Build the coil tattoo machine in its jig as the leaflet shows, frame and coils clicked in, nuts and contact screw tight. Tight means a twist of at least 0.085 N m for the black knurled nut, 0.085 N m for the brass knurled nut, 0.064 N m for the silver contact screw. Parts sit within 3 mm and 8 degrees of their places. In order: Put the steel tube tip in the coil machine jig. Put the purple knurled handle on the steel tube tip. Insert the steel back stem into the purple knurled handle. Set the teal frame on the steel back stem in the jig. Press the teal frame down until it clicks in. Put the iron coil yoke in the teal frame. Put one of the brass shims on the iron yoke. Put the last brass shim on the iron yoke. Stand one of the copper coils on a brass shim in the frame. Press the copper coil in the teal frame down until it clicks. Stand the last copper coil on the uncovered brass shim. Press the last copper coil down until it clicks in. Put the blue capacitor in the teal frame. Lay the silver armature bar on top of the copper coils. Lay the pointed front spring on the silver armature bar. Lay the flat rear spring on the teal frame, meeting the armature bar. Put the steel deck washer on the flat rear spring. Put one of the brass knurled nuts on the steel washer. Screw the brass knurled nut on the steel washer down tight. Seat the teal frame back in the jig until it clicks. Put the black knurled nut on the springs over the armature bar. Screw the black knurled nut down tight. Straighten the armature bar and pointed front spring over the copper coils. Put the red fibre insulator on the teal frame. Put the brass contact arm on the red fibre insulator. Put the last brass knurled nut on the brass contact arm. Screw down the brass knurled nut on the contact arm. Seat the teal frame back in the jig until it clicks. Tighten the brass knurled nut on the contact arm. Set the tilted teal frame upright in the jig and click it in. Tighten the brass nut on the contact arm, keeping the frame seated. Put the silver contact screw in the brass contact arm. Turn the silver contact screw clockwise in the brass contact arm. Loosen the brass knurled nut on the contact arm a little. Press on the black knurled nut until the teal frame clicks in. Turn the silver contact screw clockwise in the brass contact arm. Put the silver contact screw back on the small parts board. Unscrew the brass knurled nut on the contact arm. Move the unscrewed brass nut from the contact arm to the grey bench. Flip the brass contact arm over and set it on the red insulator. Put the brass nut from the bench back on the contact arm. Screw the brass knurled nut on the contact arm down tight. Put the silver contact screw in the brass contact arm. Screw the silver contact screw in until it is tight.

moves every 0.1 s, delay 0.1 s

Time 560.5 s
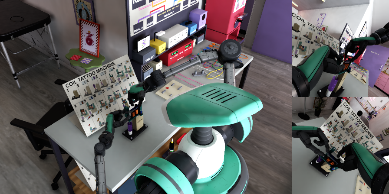C541 R485716492497600501414497552004t505533625i525561626m506544572r490541565l479541557e588647501 L475723480578516560547549426001t515465625i516441625m507456574r490460566l478461560e465746354

Rt506509499i496491498
Rt507509499i495491498
Rt508504500i497495499
Ri497496499
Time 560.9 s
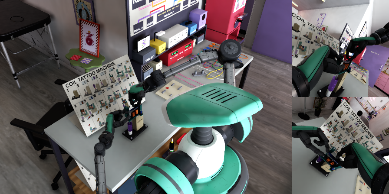C541 R485716492497600501414497552000t505540625i525554625m506544572r490541565l479541557e588647501 L475723480578516560547549426001t515465625i516441625m507456574r490460566l478461560e465746354

Rt508504499i497496498
Rt508505498i496495497
Rt509505498i496495497
Rt509506498i496494498
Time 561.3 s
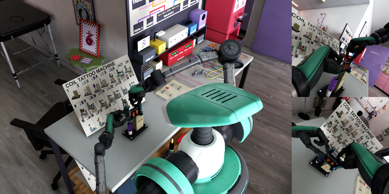C541 R485716492497600501414497552000t508538625i522556626m506544572r490541565l479541557e588647501 L475723480578516560547549426001t515465625i516441625m507456574r490460566l478461560e465746354

Rt509507498i497494498
Ri498493498
hold
Rt503499500i498502500
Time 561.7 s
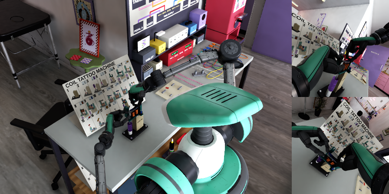C541 R485716492497600501414497552002t513535625i517558626m506544572r490541565l479541557e588647501 L475723480578516560547549426001t515465625i516441625m507456574r490460566l478461560e465746354

Rt502496500i498505500
Ri499505500
Rt497498500i504503500
Rt491501500i509499500
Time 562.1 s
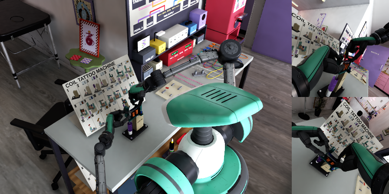C541 R485716492497600501414497552007t515532625i515562626m506544572r490541565l479541557e588647501 L475723480578516560547549426001t515465625i516441625m507456574r490460566l478461560e465746354

Rt488505500i511496500
Rt491507499i508494499
Rt498507499i503493499
Rt504508499i497492499
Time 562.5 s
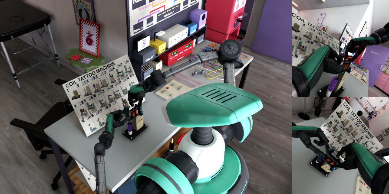C541 R485716492497600501414497552002t504535625i527559626m506544572r490541565l479541557e588647501 L475723480578516560547549426001t515465625i516441625m507456574r490460566l478461560e465746354

Rt507509499i495491498
Rt508505500i496494499
Ri497495498
Rt507504499i497495498
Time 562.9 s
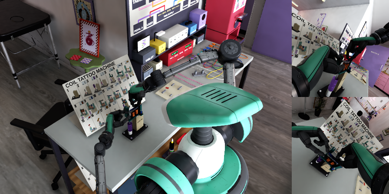C541 R485716492497600501414497552000t506540625i525555626m506544572r490541565l479541557e588647501 L475723480578516560547549426001t515465625i516441625m507456574r490460566l478461560e465746354

Rt508505498i497495497
Rt508505498i496495498
Rt509506498i496495498
Rt509507498i496494498
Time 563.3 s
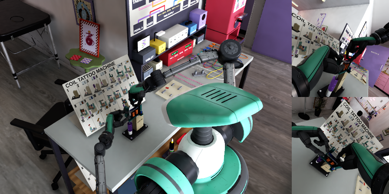C541 R485716492497600501414497552000t508537625i522556626m506544572r490541565l479541557e588647501 L475723480578516560547549426001t515465625i516441625m507456574r490460566l478461560e465746354

Ri496493497
Rt507509497i498493497
Rt504500500i499501500
Rt503497500i500504500
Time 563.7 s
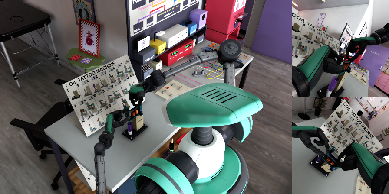C541 R485716492497600501414497552002t513535625i516558626m506544572r490541565l479541557e588647501 L475723480578516560547549426001t515465625i516441625m507456574r490460566l478461560e465746354

Rt502496500i499505500
Rt499497500i502504500
Rt492500500i506501500
Rt488504500i510497500
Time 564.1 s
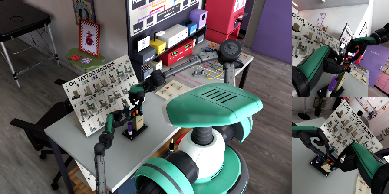C541 R485716492497600501414497552008t516531625i516563626m506544572r490541565l479541557e588647501 L475723480578516560547549426001t515465625i516441625m507456574r490460566l478461560e465746354

Rt488506500i510494500
Rt495507499i506494499
Rt502508499i500493499
Rt507509499i495491498
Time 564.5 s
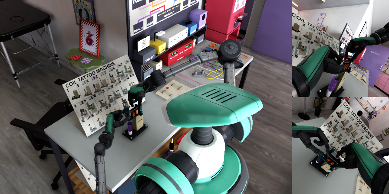C541 R485716492497600501414497552001t503535625i528558626m506544572r490541565l479541557e588647501 L475723480578516560547549426001t515465625i516441625m507456574r490460566l478461560e465746354

Rt507508499i495491498
Rt507504500i496495499
Rt507504499
Rt508504499i497496498
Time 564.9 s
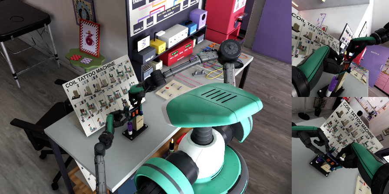C541 R485716492497600501414497552000t506540625i524555626m506544572r490541565l479541557e588647501 L475723480578516560547549426001t515465625i516441625m507456574r490460566l478461560e465746354

Rt509505498i497495497
Ri496495497
Rt509507498i496494498
Ri496494498
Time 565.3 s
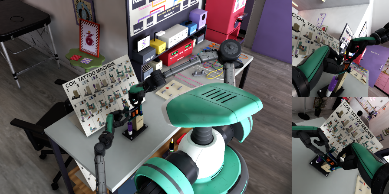C541 R485716492497600501414497552000t509536625i521557626m506544572r490541565l479541557e588647501 L475723480578516560547549426001t515465625i516441625m507456574r490460566l478461560e465746354

Rt508508497
hold
Rt503498500i499503500
Rt502496500i499505500
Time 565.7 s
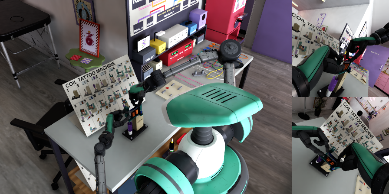C541 R485716492497600501414497552002t514535625i516559626m506544572r490541565l479541557e588647501 L475723480578516560547549426001t515465625i516441625m507456574r490460566l478461560e465746354

Rt500496500i500505500
R500500499t496498500i505502500
Rt490502500i509498500
Rt488505500i511495500
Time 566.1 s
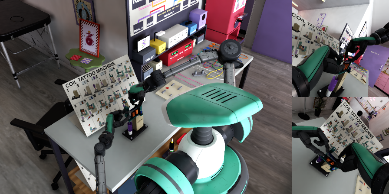C541 R485716492497600501414497552008t514531625i517563626m506544572r490541565l479541557e588647501 L475723480578516560547549426001t515465625i516441625m507456574r490460566l478461560e465746354

Rt492507500i507494500
Rt499508499i502494499
Rt506509499i497492498
Rt508509499i495491498
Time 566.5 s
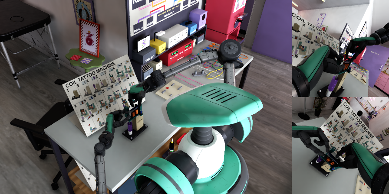C541 R485717492497600501414497552000t503537625i527557626m506544572r490541565l479541557e588647501 L475723480578516560547549426001t515465625i516441625m507456574r490460566l478461560e465746354

Rt507504500i496495499
Rt507504499
Rt507504499i497495498
Rt508505498i497495497
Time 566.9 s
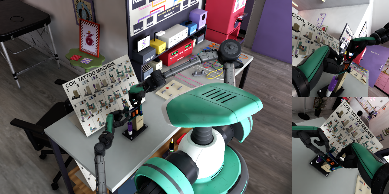C541 R485717492497600501414497552000t506539625i524555626m506544572r490541565l479541557e588647501 L475723480578516560547549426001t515465625i516441625m507456574r490460566l478461560e465746354

Rt509505498i496495497
Rt509506498i496495497
Rt509507498i496494498
Rt508508498i497493498
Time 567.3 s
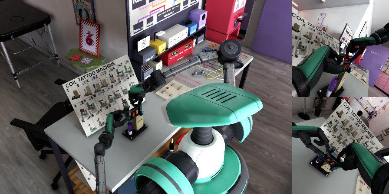C541 R485717492497600501414497552000t510536625i520558626m506544572r490541565l479541557e588647501 L475723480578516560547549426001t515465625i516441625m507456574r490460566l478461560e465746354

hold
Rt504499500i499501500
Rt502496500i499504500
Rt502496500i500505500
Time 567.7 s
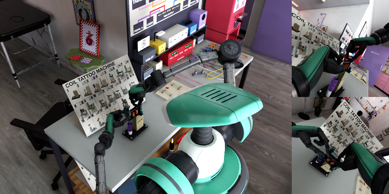C541 R485717492497600501414497552003t514534625i516560626m506544572r490541565l479541557e588647501 L475723480578516560547549426001t515465625i516441625m507456574r490460566l478461560e465746354

Rt498497499i503503499
Rt492500500i508500500
Rt488504500i511496500
Rt489506500i509494500
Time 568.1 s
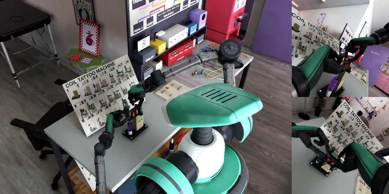C541 R485717492497600501414497552008t510531625i521563626m506544572r490541565l479541557e588647501 L475723480578516560547549426001t515465625i516441625m507456574r490460566l478461560e465746354

Rt496508499i504494499
Rt503509499i498493498
Rt507509499i495491498
Rt508505500i495494499
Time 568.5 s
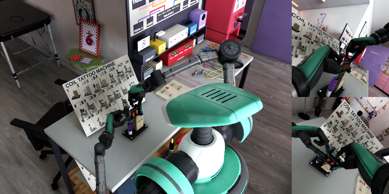C541 R485717492497600501414497552000t504539625i527556625m506544572r490541565l479541557e588647501 L475723480578516560547549426001t515465625i516441625m507456574r490460566l478461560e465746354

hold
Rt507504499
Rt508505499i497495498
Rt508505498
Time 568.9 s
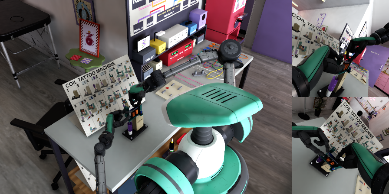C541 R485716492497600501414497552000t506538625i523555626m506544572r490541565l479541557e588647501 L475723480578516560547549426001t515465625i516441625m507456574r490460566l478461560e465746354

Rt509506498i496495497
Rt509507497i496494497
Rt509508498i496494498
Ri498493498
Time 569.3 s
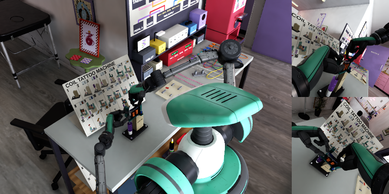C541 R485717492497600501414497552000t510536625i519558626m506544572r490541565l479541557e588647501 L475723480578516560547549426001t515465625i516441625m507456574r490460566l478461560e465746354

Rt504500500i498501500
Rt503497500i499503500
Rt502496500i499505500
Rt500497500i502504500
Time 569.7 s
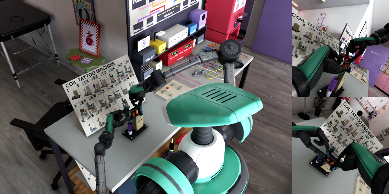C541 R485717492497600501414497552004t514533625i516560626m506544572r490541565l479541557e588647501 L475723480578516560547549426001t515465625i516441625m507456574r490460566l478461560e465746354

Rt494499500i506501500
Rt489503500i510497500
Rt488506500i510494500
Rt493507499i506494499
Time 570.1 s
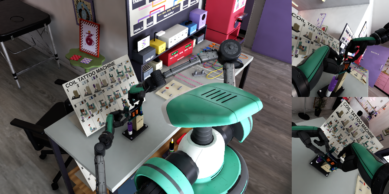C541 R485717492497600501414497552007t510531625i522562626m506544572r490541565l479541557e588647501 L475723480578516560547549426001t515465625i516441625m507456574r490460566l478461560e465746354

Rt501508499i501493499
Rt506509499i496492498
Rt508508499i495492498
Rt507504500i496495499
